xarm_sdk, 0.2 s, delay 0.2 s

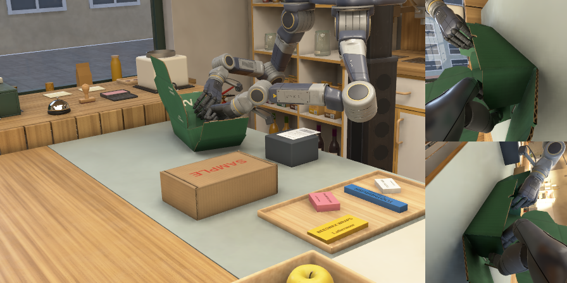R 500 -129 855, 65 0 -76, 0 100 0, 0, tips 16 40 123, 19 52 125, 4 52 125, -12 42 119, -27 49 109. L 543 118 844, 73 4 -68, -6 100 0, 0, tips 15 -41 123, 23 -53 125, 6 -53 124, -10 -42 57, -22 -41 52. Base. Camera 957 1789 1338, -24 -93 -28, -96 26 -5
right.set_servo_cartesian([500.5, -128.8, 854.7, 180.0, 40.3, -180.0])
right.set_gripper_position(0)
right.move_thumb(15.7, 40.2, 123.0)
right.move_index(19.4, 52.0, 125.1)
right.move_middle(4.2, 51.8, 125.5)
right.move_ring(-11.5, 41.7, 118.9)
right.move_little(-27.1, 48.6, 109.4)
left.set_servo_cartesian([542.9, 118.0, 844.3, -179.7, 47.2, -176.5])
left.set_gripper_position(0)
left.move_thumb(14.8, -41.4, 123.1)
left.move_index(22.6, -53.0, 125.2)
left.move_middle(6.0, -53.0, 124.2)
left.move_ring(-9.7, -41.6, 56.8)
left.move_little(-21.7, -41.5, 51.6)
base.move(0.0, 0.0, 0.0)

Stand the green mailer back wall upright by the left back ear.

right.set_servo_cartesian([499.5, -127.9, 850.0, 180.0, 39.9, -179.8])
right.set_gripper_position(3)
right.move_thumb(26.7, 70.2, 107.0)
right.move_index(19.7, 32.9, 116.0)
right.move_middle(5.3, 35.9, 115.5)
right.move_ring(-11.8, 42.6, 119.1)
left.set_servo_cartesian([535.0, 116.9, 830.3, -179.6, 56.2, -176.4])
left.move_thumb(19.6, -72.5, 106.0)
left.move_index(19.1, -34.1, 116.0)
left.move_middle(5.3, -36.9, 115.1)
left.move_ring(-10.5, -42.3, 56.0)
left.move_little(-21.6, -42.1, 50.8)
base.move(0.2, 0.0, 0.0)
